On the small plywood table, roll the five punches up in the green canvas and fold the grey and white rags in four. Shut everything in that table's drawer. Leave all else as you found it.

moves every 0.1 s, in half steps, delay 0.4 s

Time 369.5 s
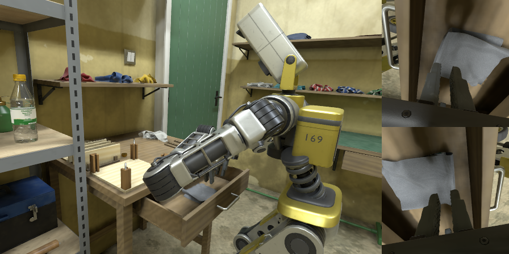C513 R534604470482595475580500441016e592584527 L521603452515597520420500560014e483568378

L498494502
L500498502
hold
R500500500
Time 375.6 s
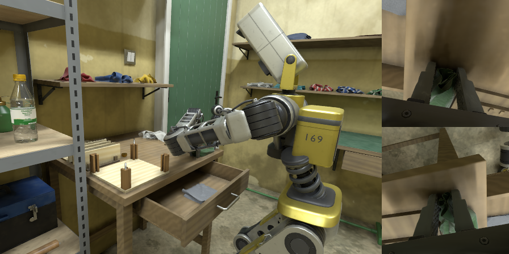C513 R533599540492599488581500441008e608556550 L508599507508599511420500560020e490558432

hold
L502504500500500498495
hold
L500504500
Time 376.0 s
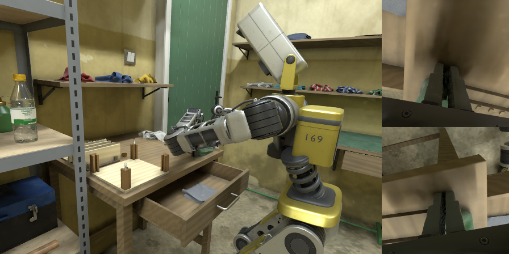C513 R533599540492599488581500441004e608556550 L508599507508599511420500560007e490558432

hold
hold
hold
hold
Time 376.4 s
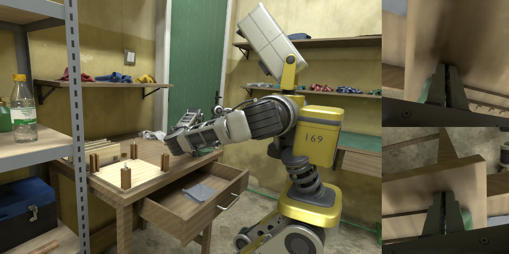C513 R533599540492599488581500441004e608556550 L509599507508599511420500560004e490558432

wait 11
R500498500 L500502500
R500496500 L500498500
R500492500 L502494500
R500488500 L502490500
R500486498500502500500 L502486500
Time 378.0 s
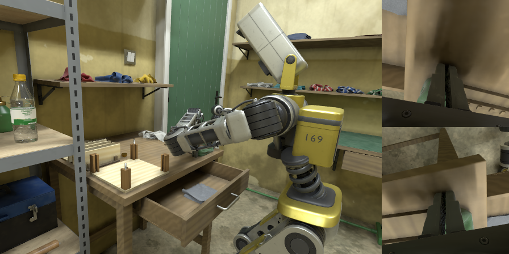C513 R533599540492599488581500441004e608556550 L509599507509599511420500560004e490558432

R502484498 L500482500
R502482498 L502480500
R502482498 L502482500
R500482498 L502482500
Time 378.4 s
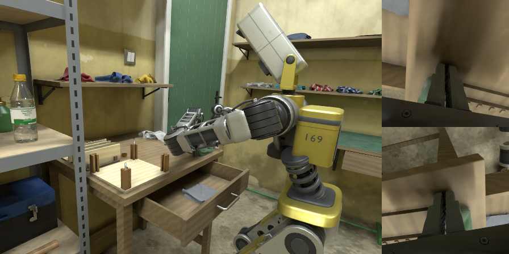C513 R533597540492599488581500441004e608555550 L509598507509599510420501560004e489558432

R500482498 L500480500
R500484498 L502482500
R502486498 L502486500
R502490500 L502490500
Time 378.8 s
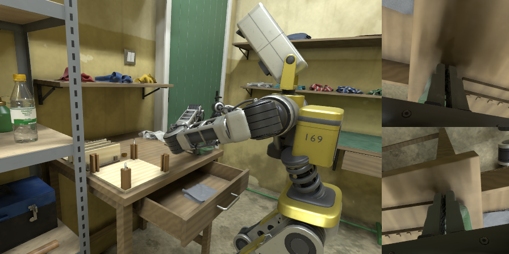C513 R533594540492599488580500440004e608554551 L509594507509599510420501560004e489556433

R500494500 L500492500
hold
hold
hold
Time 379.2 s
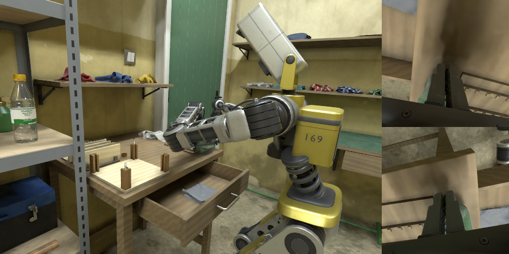C513 R533591539492599488580500441004e608553551 L509591507509599511420501560004e489555433

hold
hold
hold
hold
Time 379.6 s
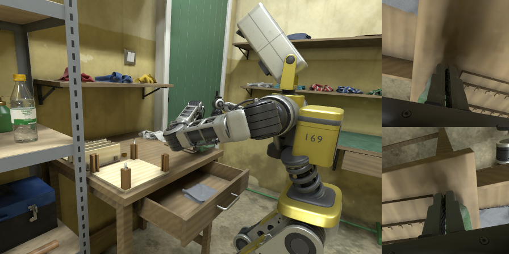C513 R533590539492599488580500441004e608553551 L509591507509599511420501560004e489554433

hold
hold
hold
hold
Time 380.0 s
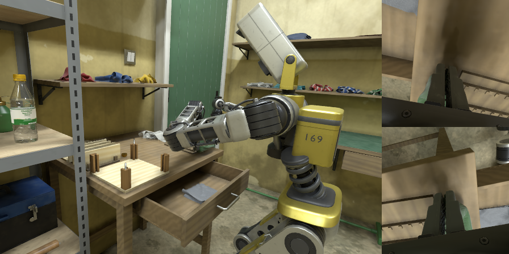C513 R533590539492599488580500441004e608553551 L509591507509599511420501560004e489554433

hold
R500498500
hold
hold
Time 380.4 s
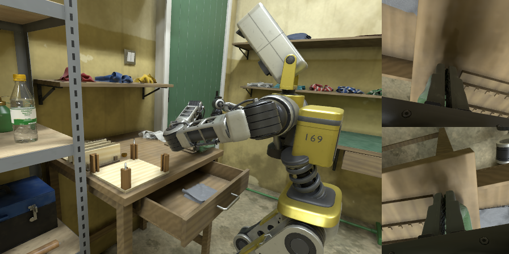C513 R533590539492599488580500441004e608553551 L509591507509599511420501560004e489554433

hold
hold
hold
hold
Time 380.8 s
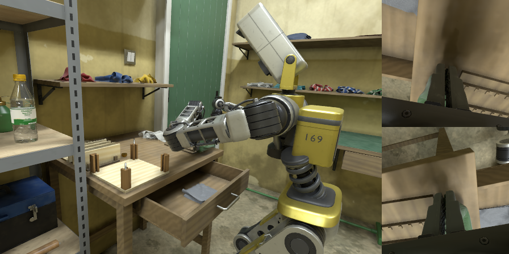C513 R533590539492599488580500441004e607553551 L509591507509599511420501560004e489554433

hold
hold
hold
hold
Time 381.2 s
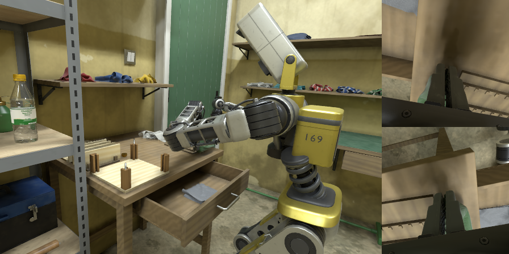C513 R533590539492599488580500441004e607553551 L509591507509599511420501560004e489554433

hold
hold
hold
hold
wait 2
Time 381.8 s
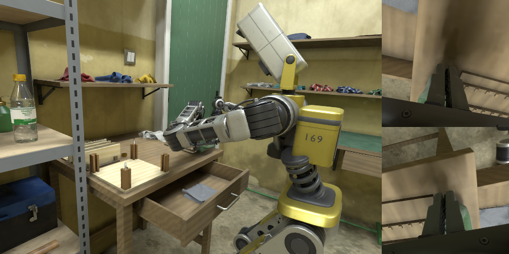C513 R533590539492599488580500441004e607553551 L509591507509599511420501560004e489554433

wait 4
R503498492 L503496492
R507496485 L505494484
R510492477 L510492477
R513490469 L513492469
R514490459498500502500 L514490459
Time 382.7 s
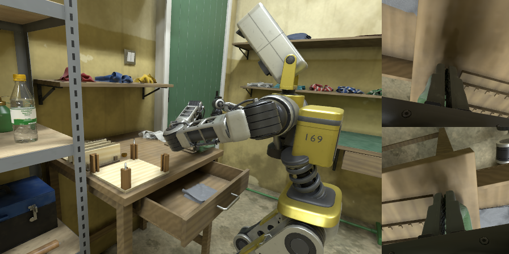C513 R533590539492599488580500441004e608553551 L510590506509599511420501560004e489555433

R513490451 L511490451
R507492448498500502500 L507494448
R501498446 L503498448
R497502445496500500500 L497500447
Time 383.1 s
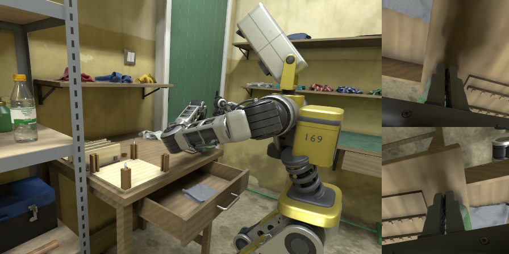C513 R536589532491599488580500440004e609553551 L512589500508599511420500560004e486556428

R495504445496500502500 L493502447
R493504445 L493504445498500500500
R493504447498500502500 L493504445
R493504447498500502500 L493504445
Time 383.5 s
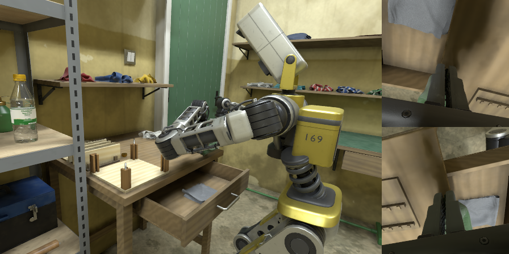C513 R537588521490599487580500440004e607555550 L513588489508599511420500559004e483559420

R493504445496500502500 L493504445
R493504445 L493504447500500502500
R493504447498500502500 L493504447
R493504447498500502500 L493504445498500500500
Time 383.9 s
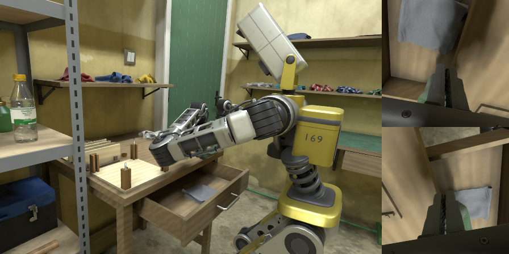C513 R535589509489598485580500440004e602558548 L511589477508599510420501559004e480560409

R491504445498500502500 L491504445
R489504447498500502500 L491504447
R487504447498498502500e464526475 L487504449
R484506450498498502500e462550454 L482506450
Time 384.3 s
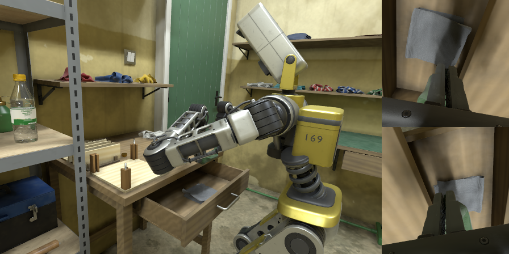C513 R534590497488598483580500440004e595562545 L510590465508599510419500559004e478561398

R480506450498500502500e461562440 L480506452498500502500
R476508452498502502500e461554438 L476508452
R474508453e463540442 L472508451498500502500
R472508453498500502500e465530447 L472508453
